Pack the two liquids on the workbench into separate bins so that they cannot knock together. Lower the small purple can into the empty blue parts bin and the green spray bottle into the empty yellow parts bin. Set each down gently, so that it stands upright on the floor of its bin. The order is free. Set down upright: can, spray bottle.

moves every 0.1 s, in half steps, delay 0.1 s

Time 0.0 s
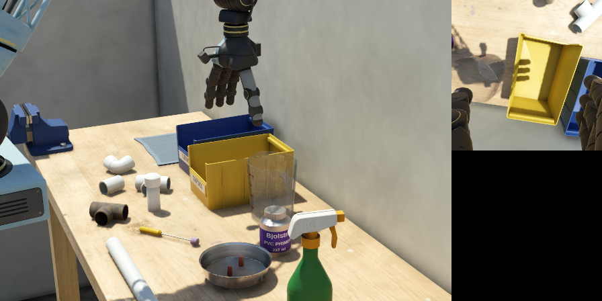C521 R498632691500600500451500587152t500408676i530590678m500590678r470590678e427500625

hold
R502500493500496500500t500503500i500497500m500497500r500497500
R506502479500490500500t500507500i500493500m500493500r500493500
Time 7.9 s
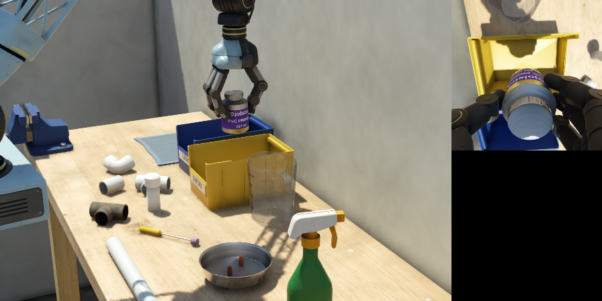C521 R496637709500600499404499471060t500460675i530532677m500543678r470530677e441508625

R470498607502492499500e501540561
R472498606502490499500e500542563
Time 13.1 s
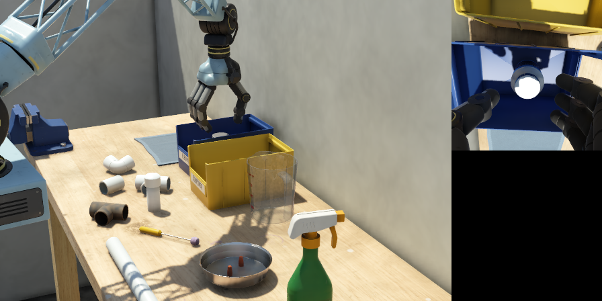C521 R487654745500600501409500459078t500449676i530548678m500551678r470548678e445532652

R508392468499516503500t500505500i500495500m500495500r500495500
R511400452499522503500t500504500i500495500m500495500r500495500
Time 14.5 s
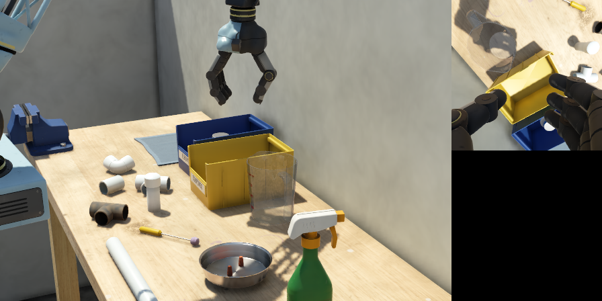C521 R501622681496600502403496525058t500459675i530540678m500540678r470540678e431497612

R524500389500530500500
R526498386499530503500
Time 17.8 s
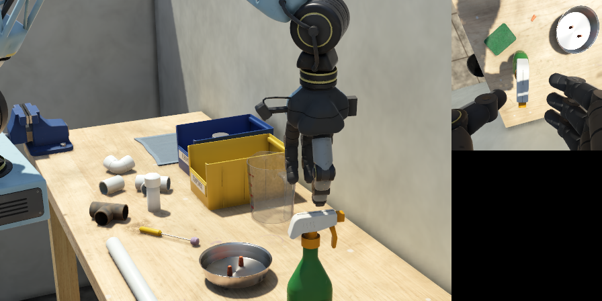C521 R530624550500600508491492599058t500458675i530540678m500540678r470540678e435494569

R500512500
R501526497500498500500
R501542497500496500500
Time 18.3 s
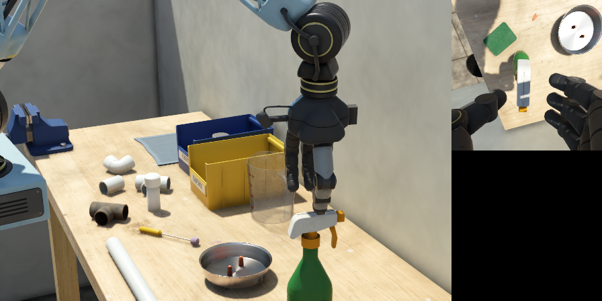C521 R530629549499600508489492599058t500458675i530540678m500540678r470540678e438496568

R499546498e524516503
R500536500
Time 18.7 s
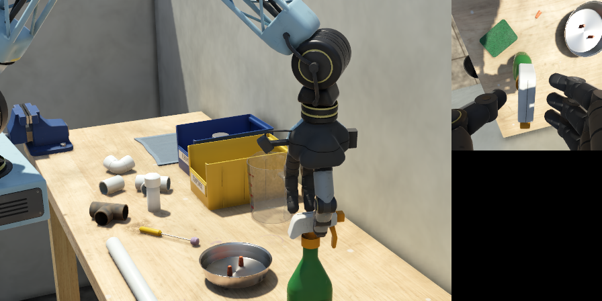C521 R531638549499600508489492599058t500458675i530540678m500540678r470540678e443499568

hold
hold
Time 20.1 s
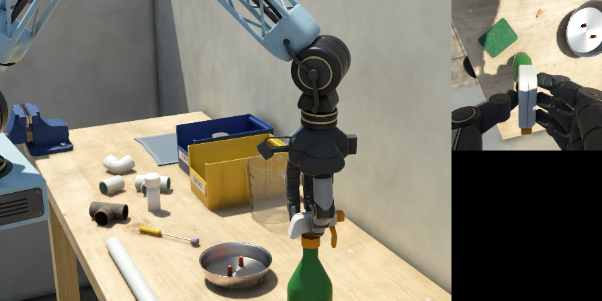C521 R531640549499600508488492599018t500478675i530520678m500520677r470521677e444500567

Rt500524489i500486495m500487495r500487495
Rm500487496r500487496
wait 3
R500484500
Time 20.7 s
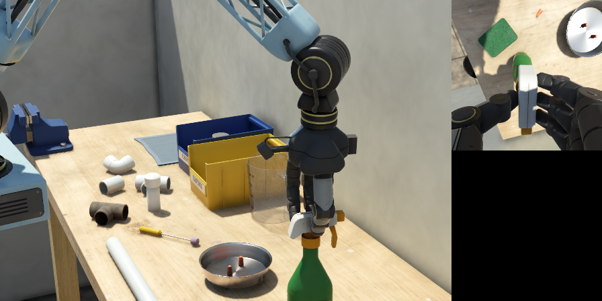C521 R531640549500600508488492599018t500479675i530519678m500520677r470520677e444500567

R500468500
R500442500
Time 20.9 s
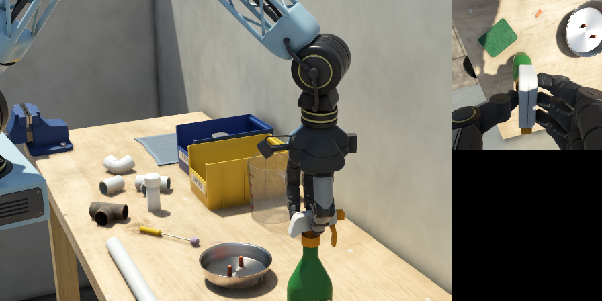C521 R531639549499600508488492599018t500479675i530519678m500520678r470520678e443500567

R498422501
R500402500
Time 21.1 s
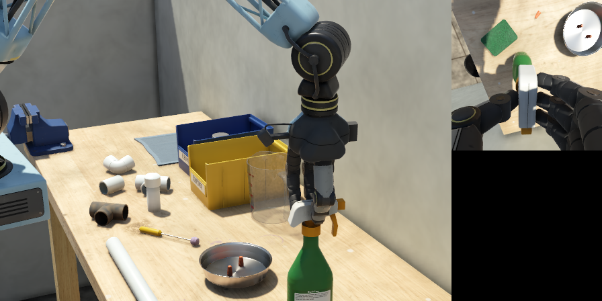C521 R531633549500600508488492599018t500479675i530519678m500520678r470520678e441498568

R499392503500498500500
R497388516501496502500
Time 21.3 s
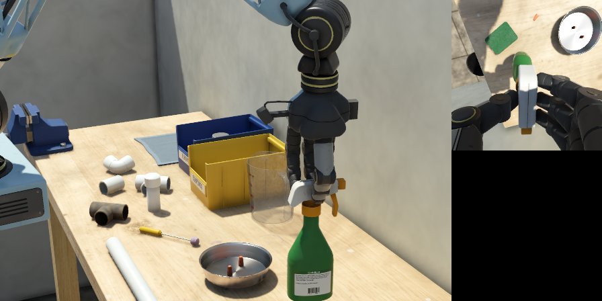C521 R531622549500600508488492599018t500479675i530519678m500520678r470520678e436495569

R492392534501496502500
R488408561501496502500
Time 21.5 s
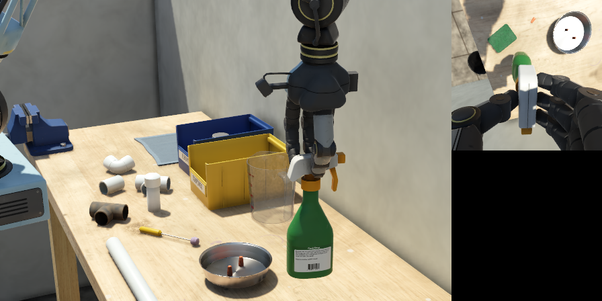C521 R530611551499600508487492599018t500479675i530519678m500520678r470521678e431492570

R483428582500494500500
R478456598
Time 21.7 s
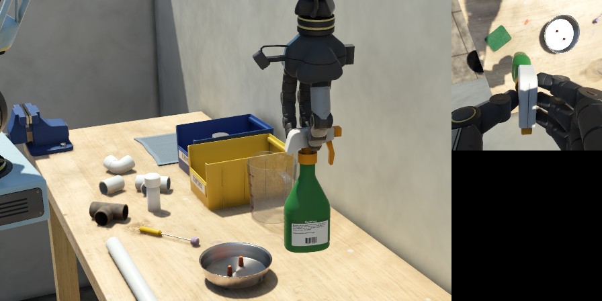C521 R529602558499600508485492599018t500479675i530519678m500520678r470521678e426489572

R474478607501496502500
R474492614501494502500
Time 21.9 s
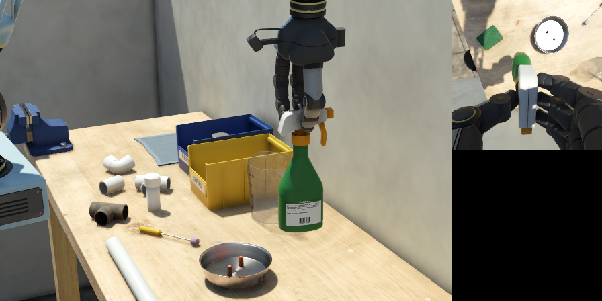C521 R526598569500600508484492598018t500479675i530519678m500520678r470521678e421487575

R476496613500494500500
R476496611500496500500
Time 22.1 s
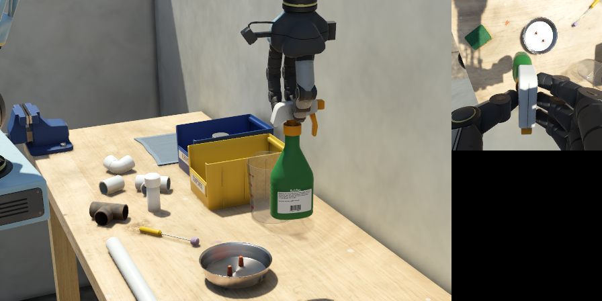C521 R524598581499600508481492598018t500479675i530519678m500520678r470521678e418485578

R473498610501496502500
R473496610501494502500
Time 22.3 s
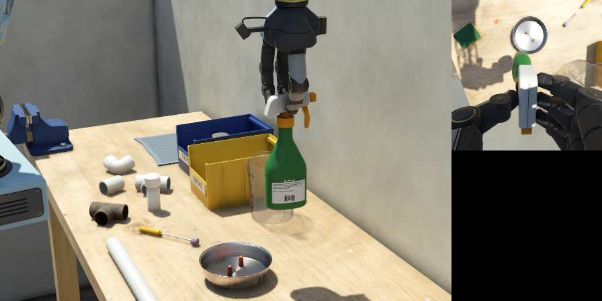C521 R521598592499600508480492598018t500479675i530519678m500520678r470521678e416485581

R474496612500494500500
R474496612500494500500
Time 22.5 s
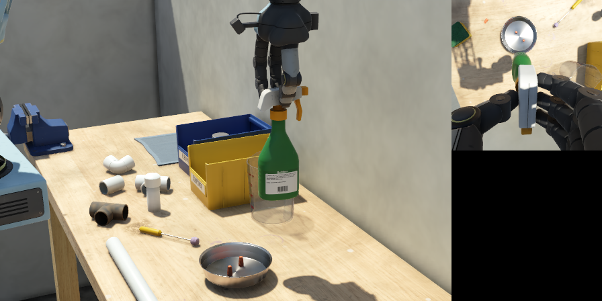C521 R519598604498600508478492597018t500479675i530519678m500520678r470521678e415484583

R474498612
R476498611503496501500t500523490m500487495r500486495
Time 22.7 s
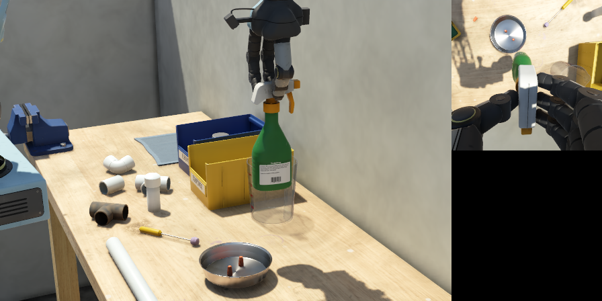C521 R516598616498600507476493597018t500479675i530519678m500520678r470521678e414484586

R476496611502494499500
R474496612502494499500
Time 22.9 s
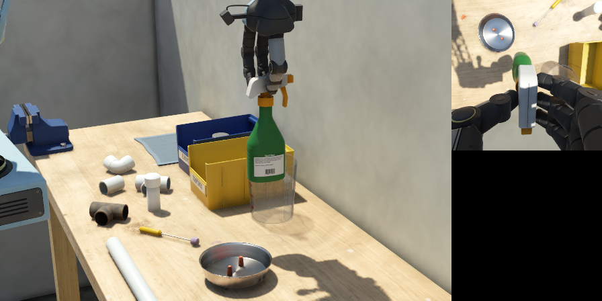C521 R514598628498600508475492596018t500479675i530519678m500520678r470520678e414484589

R474496612500496500500
R474496612501496502500
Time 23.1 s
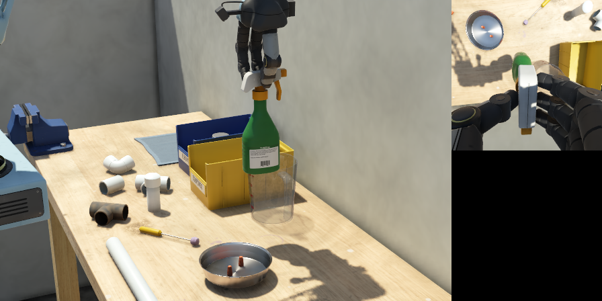C521 R511598639498600508473492596018t500479675i530519678m500520678r470520678e414484592

R475496609502494499500
R475498609502494499500
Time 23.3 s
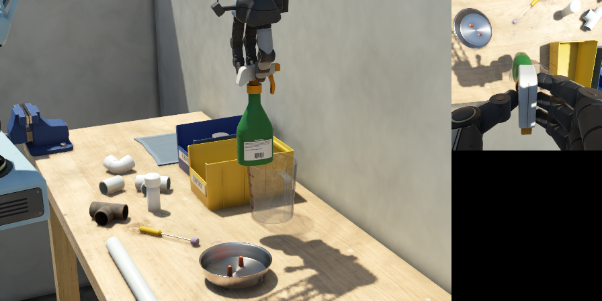C521 R508598651498600507471492595018t500478675i530519678m500520677r470520678e415485595

R475496609502494499500
R474496612
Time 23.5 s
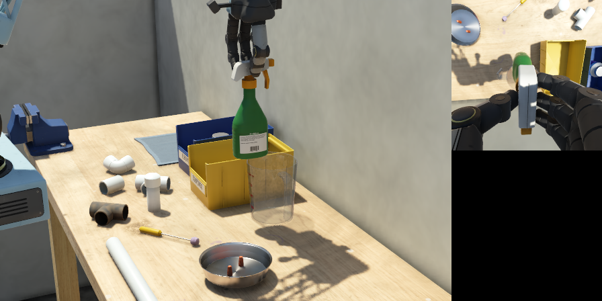C521 R506598663498600508469492595018t500478675i530519678m500520677r470520678e416486599

R474496612500496500500
R475498609500494500500e513520553
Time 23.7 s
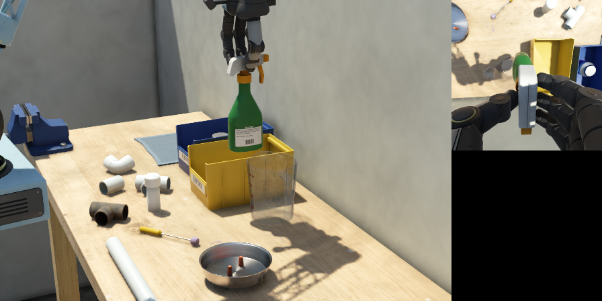C521 R503598675498600508468492594018t500478675i530519678m500520677r470520678e418488603

R476502605500494500500
R478506594502496499500
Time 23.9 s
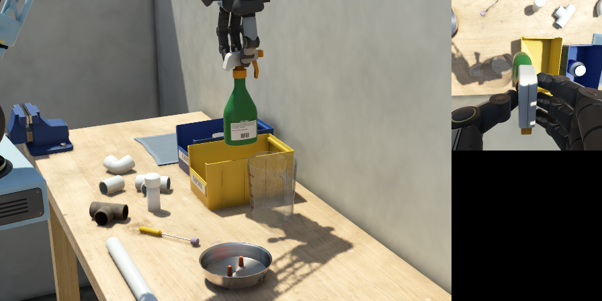C521 R501598686497600507466493594018t500478675i530519678m500520677r470520678e420490609

R483512575502496499500
R488518546
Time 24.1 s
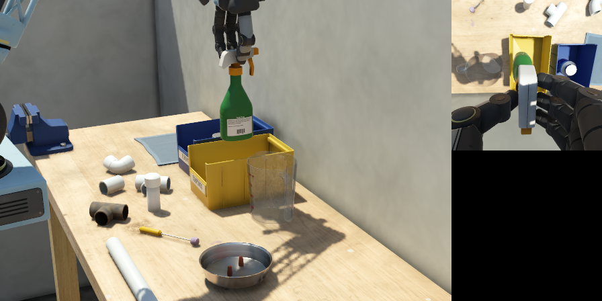C521 R499600696498600507465492593018t500478675i530519678m500520677r470520678e421492614

R494520525
R497512509503498501500
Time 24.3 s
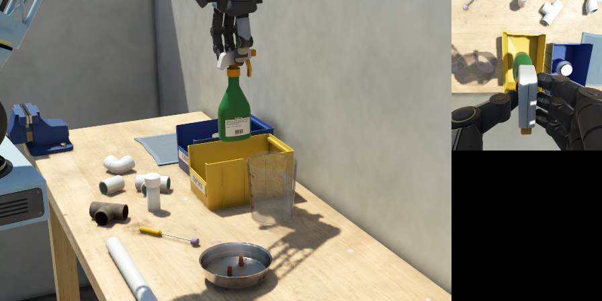C521 R498602700497600507464492593018t500478675i530519678m500520677r470520677e423494617

hold
R499496498500500500500
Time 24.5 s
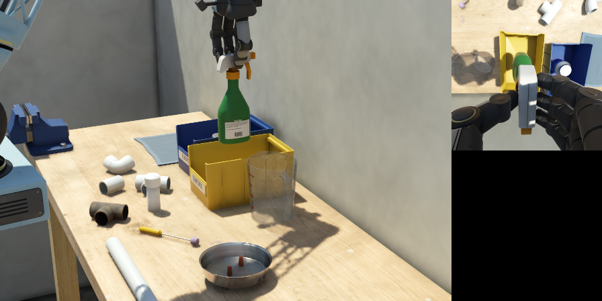C521 R498604701497600508463492593018t500478675i530519678m500520677r470520677e424495618

hold
hold
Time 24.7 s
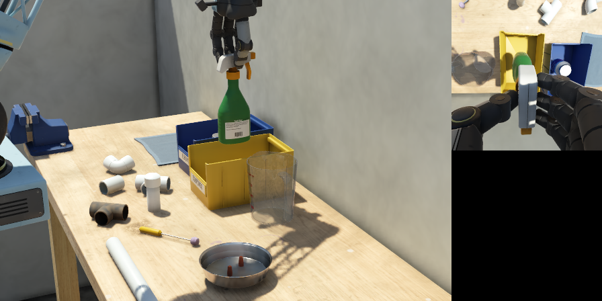C521 R497604701497600508463492593018t500478675i530519678m500520677r470520677e424495618

hold
hold
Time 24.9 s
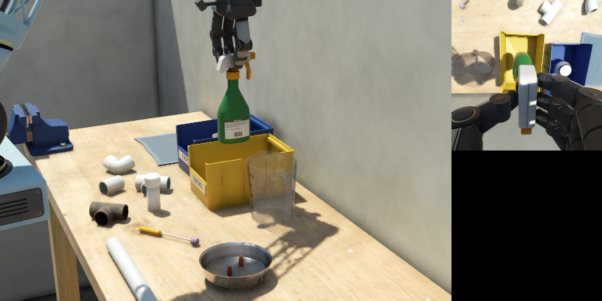C521 R497604701497600508463492593018t500478675i530519678m500520677r470520677e424495618

hold
R501496497
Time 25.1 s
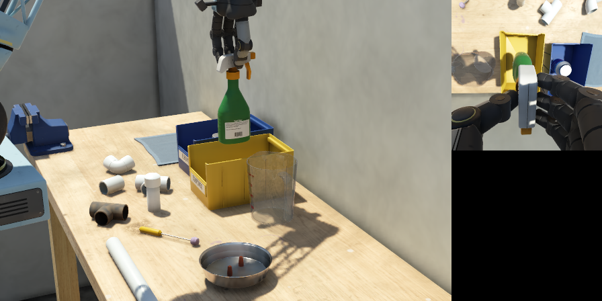C521 R497603701497600508463492593018t500478675i530519678m500520677r470520677e424495618

hold
hold
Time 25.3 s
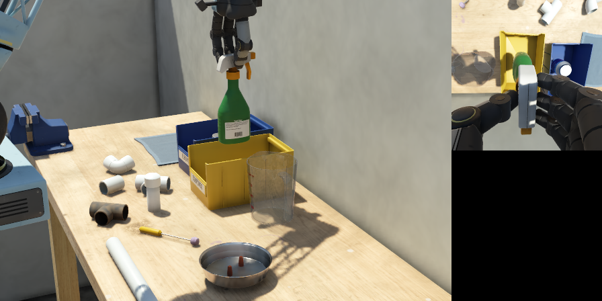C521 R498604701497600508463492593018t500478675i530519678m500520677r470520677e424495618

hold
R497510499
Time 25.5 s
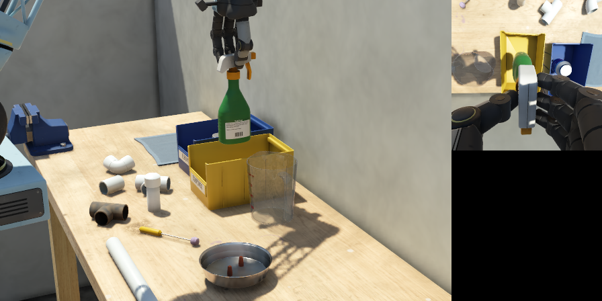C521 R498603701497600508463492593018t500478675i530519678m500520677r470520677e424495618

R499528498
R499554498
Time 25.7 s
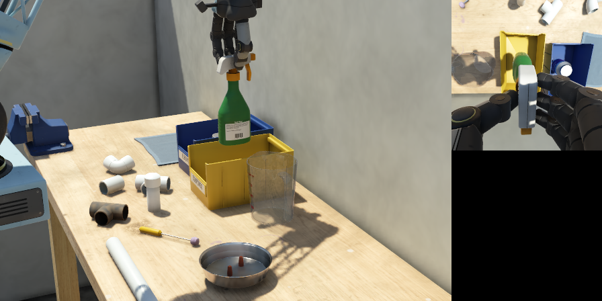C521 R497605701497600508463492593018t500478675i530519678m500520677r470520677e424495618

R500572500
R499590498
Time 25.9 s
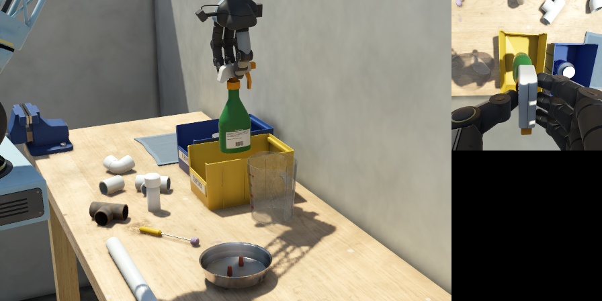C521 R498612701497600508463492593018t500478675i530519678m500520677r470520677e425496619

R499594498
R499588498
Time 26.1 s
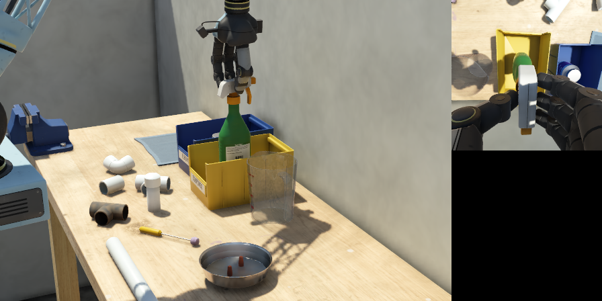C521 R498622701497600507463492593018t500478675i530519678m500520677r470520677e428498621

R499570498
R499548498
